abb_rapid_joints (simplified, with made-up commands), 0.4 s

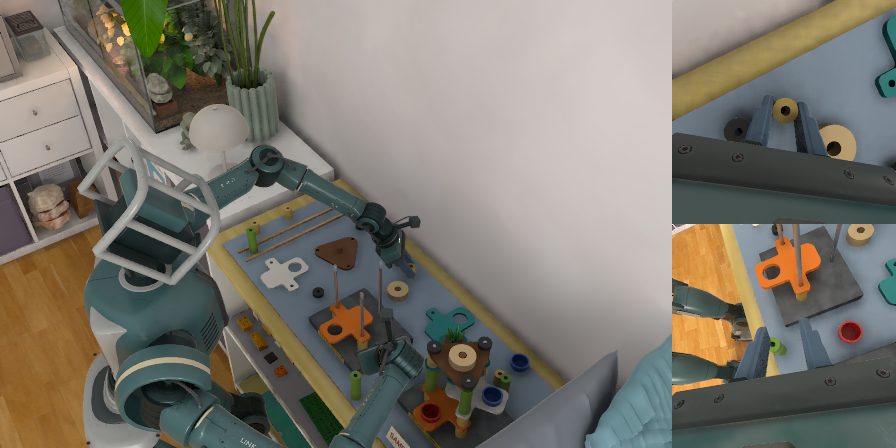R joints 76 43 -77 94 -62 68 -60, 460 -66 175, -17 69 -70, 97 23 0, 34. L joints 89 41 -117 70 -89 35 17, 646 286 36, 48 -14 -87, -28 -96 0, 25. Torso joints 322. Base. Camera 250 -1042 1480, 11 73 -68, 98 -18 -3
T_ROB_R: MoveAbsJ [76.3,42.7,-77.2,93.7,-61.5,68.5,-60.2], v10, fine, tool0;
T_ROB_R: g_MoveTo 34.2;
T_ROB_L: MoveAbsJ [89.5,40.8,-117.5,69.7,-89.1,35.0,16.7], v10, fine, tool0;
T_ROB_L: g_MoveTo 24.9;
Set_torso [321.5];
Set_base [0.0,0.0,0.0];

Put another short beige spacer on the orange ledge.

T_ROB_L: g_MoveTo 19.5;
Set_base [0.1,-0.1,0.0];
